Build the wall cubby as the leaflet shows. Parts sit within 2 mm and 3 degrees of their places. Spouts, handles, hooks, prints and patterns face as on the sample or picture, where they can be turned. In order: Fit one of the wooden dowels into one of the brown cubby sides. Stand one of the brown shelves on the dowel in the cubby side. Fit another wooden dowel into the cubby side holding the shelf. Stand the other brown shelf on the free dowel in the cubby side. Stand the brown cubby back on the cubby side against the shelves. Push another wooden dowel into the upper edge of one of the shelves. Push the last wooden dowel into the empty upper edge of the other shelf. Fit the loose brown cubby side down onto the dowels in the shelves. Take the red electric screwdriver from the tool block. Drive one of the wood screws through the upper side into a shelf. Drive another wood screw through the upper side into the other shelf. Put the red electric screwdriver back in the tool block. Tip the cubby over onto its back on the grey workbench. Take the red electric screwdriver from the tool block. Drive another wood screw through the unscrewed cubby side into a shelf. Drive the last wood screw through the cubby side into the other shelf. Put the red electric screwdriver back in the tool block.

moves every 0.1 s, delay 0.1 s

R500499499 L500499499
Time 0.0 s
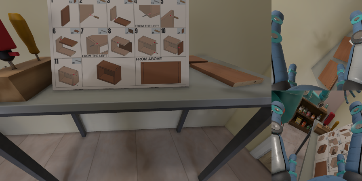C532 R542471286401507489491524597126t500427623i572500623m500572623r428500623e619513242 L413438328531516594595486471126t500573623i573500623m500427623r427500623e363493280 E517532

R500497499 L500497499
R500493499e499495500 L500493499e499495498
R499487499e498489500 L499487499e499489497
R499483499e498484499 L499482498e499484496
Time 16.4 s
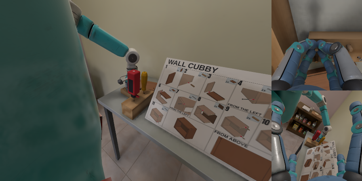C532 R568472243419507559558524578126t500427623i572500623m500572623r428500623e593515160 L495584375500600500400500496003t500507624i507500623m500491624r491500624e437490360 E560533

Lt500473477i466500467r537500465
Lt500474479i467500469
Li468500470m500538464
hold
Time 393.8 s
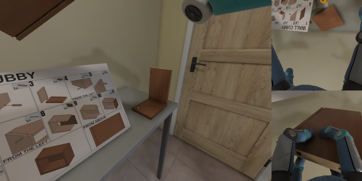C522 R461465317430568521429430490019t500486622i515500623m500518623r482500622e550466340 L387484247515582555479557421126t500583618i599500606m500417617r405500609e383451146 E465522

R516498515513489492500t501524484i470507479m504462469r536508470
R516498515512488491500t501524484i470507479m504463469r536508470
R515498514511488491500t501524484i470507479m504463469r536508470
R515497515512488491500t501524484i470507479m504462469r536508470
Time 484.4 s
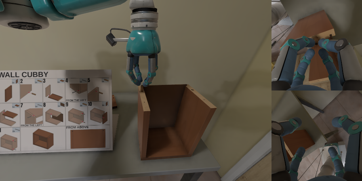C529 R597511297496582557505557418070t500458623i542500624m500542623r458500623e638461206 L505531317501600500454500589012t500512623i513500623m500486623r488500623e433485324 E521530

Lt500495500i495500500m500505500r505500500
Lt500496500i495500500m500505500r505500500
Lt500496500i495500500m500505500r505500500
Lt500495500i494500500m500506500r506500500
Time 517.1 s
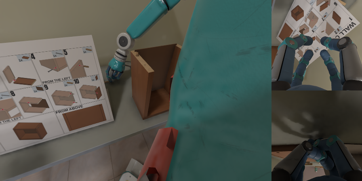C545 R466586359457588482469467411000t500524583i487500599m500511623r486500623e541489363 L406506251490582557401500483023t500518623i518500623m500482623r482500623e396480152 E440545

R496498496500506500500m500502500
R496499497500506500500m500501500
R497502498500504500500
R499505498500502500500
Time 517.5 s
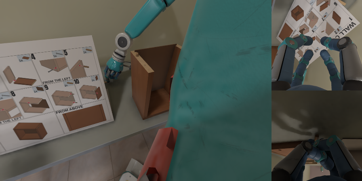C545 R464587358455588486462467414000t500524583i487500598m500513623r486500623e538488363 L406506251490582557401500483023t500518623i518500623m500482623r482500623e396480152 E440545

R500504499
R501501500
hold
Rm500501500
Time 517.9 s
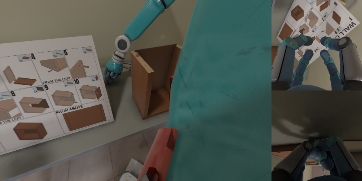C545 R464588358455588486461466414000t500524582i487500599m500513623r486500623e538489363 L406506251490582557401500483023t500518623i518500623m500482623r482500623e396480152 E440545

hold
hold
R501499500m500500501
hold
Rm500499501
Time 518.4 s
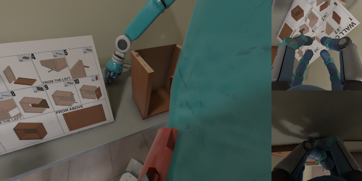C545 R464588358455588486461467414000t500524583i487500598m500514623r486500623e538489363 L406506251490582557401500483023t500518623i518500623m500482623r482500623e396480152 E440545

R501500500
hold
Rm500498499
Rm500500499r507500500
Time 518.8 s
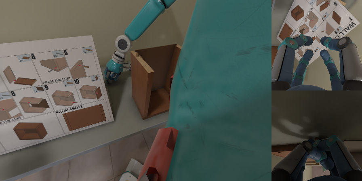C545 R464588358455588486461466414000t500524582i487500599m500514624r486500623e538489363 L406506251490582557401500483023t500518623i518500623m500482623r482500623e396480152 E440545

Rm500491498
Rr508500499
Rr509500499
Rr509500497
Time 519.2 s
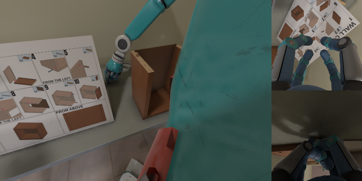C545 R464588358455588486461467414000t500524583i487500599m500512624r489500624e538489363 L406506251490582557401500483023t500518623i518500623m500482623r482500623e396480152 E440545

Rr511500496
Rm500492498r514500493
Rr515500492
hold
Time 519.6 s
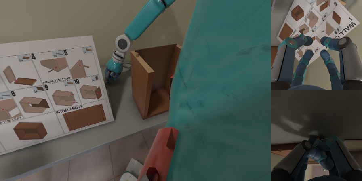C545 R464587359455588486461467414000t500524583i487500598m500512625r491500624e538489363 L406506251490582557401500483023t500518623i518500623m500482623r482500623e396480152 E440545

Rr515500491
hold
hold
R504502500r515500491
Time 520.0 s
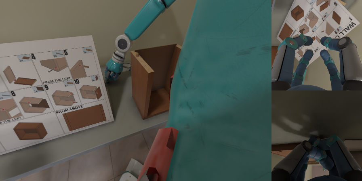C545 R464587359455588486461467414000t500524583i488500599m500513626r492500624e538489363 L406506251490582557401500483023t500518623i518500623m500482623r482500623e396480152 E440545

R506502501
R508502501
R508502501
R508502501
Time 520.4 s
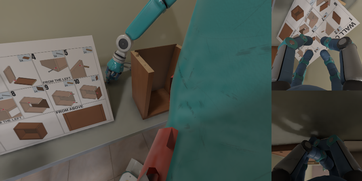C545 R465587359454588486461466414000t500524583i488500599m500515627r494500623e540489363 L406506251490582557401500483023t500518623i518500623m500482623r482500623e396480152 E440545

R508502501
R509502502
R509502502
Rr501500499
